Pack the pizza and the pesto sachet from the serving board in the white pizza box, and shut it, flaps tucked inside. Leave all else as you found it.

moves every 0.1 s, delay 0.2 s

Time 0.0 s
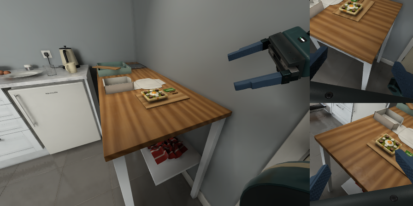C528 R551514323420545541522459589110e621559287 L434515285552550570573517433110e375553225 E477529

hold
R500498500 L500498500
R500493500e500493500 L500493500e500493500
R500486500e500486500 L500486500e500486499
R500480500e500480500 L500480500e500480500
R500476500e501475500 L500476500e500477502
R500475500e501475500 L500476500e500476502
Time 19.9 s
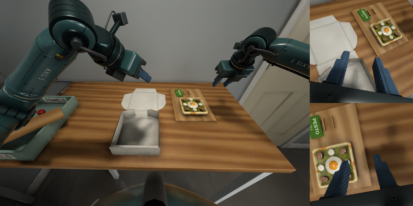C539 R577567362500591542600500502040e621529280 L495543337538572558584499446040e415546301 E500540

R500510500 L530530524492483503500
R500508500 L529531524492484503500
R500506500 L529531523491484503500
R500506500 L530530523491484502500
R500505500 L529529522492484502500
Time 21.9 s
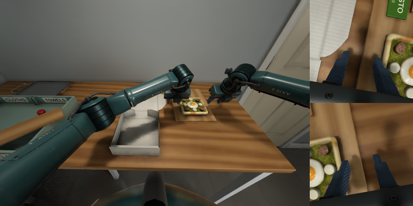C539 R579595362500591542600500501040e622538280 L525594364499591542600500502040e461555304 E500540

R499512500 L500512500
R499508500 L500508499
hold
hold
R498498501 L502499500
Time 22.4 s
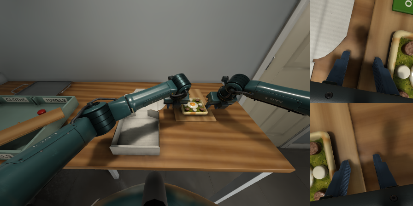C539 R579601363500590543600500501040e622540280 L525599365500590543600499502040e461558304 E500540

R495493501 L504493500
R493491501 L506491501
R492494500 L507493500
R492498500 L508497500
R493500501 L507500500
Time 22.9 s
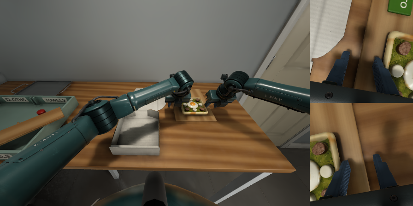C539 R576598363500591542600500501040e621539281 L527596364499591542600500502040e464555303 E500540

R493499500 L507500499
L506499499500500499500
R495497500 L505496499
R495493500 L505493499
R496486500 L504487499
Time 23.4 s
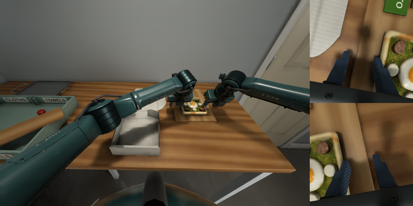C539 R575598363501591542600499500039e620539282 L528596365498591542600501503040e466554303 E500540

R496482499 L503482499
R497484499 L503483499
R497488500 L503487499
R498493500
hold
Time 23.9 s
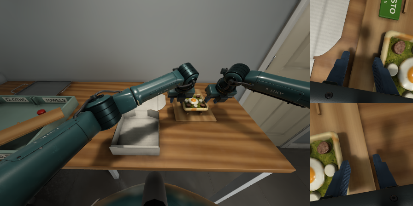C539 R574590363501591542600499500039e620537282 L529589365498591542600501502040e466551304 E500540

L502498499
hold
R498499499
R495498498 L498498498
R491496495 L494496495
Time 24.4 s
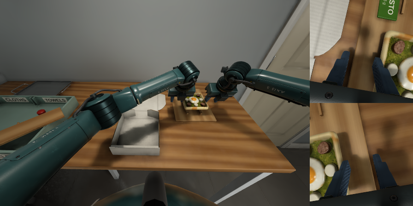C539 R574590363501591542600499501039e620536282 L529588364499591542600501502040e466550304 E500540

R484493491 L486493491
R478490487 L479490487
R471487483e495492505 L472487484
R466487480501500500500e494491507 L468487481
R464490478 L466489479
